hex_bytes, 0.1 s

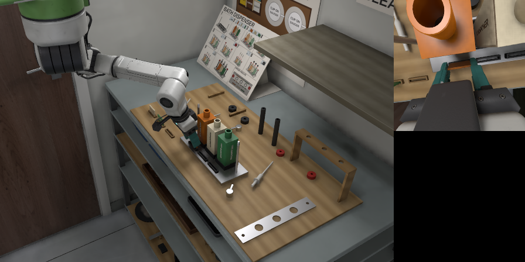R -12 888 1103, 30 94 18, 52 0 -85, 45. Base. Camera 950, 0 61 79, 100 0 0

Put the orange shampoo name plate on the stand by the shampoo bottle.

8007FB81D7FD7C57FFA14800800800
